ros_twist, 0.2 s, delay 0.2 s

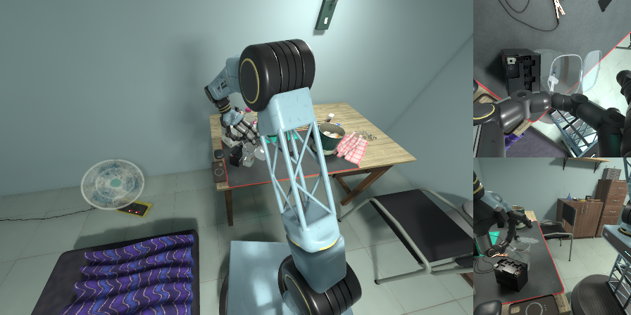R 668 205 917, -19 -43 -88, -37 -80 47, 0, tips 0 -12 158, 30 95 176, 0 6 160, -30 94 176. Base. Head 2 48. Camera 19 206 1496, 67 2 -74, 3 -100 0

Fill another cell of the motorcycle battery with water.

twist: {linear: {x: 0.006, y: 0.014, z: 0.028}, angular: {x: 0.00, y: 0.00, z: 0.00}}
gripper: {position: 0.000}
thumb: {thumb_x: 0.000, thumb_y: -0.010, thumb_z: 0.006}
index: {index_x: 0.000, index_y: 0.030, index_z: -0.015}
middle: {middle_x: 0.000, middle_y: 0.020, middle_z: 0.010}
ring: {ring_x: 0.000, ring_y: 0.030, ring_z: -0.015}
cmd_vel: {linear: {x: 0.000, y: 0.000}, angular: {z: 0.00}}
head: {pan: 0.00, tilt: 0.00}
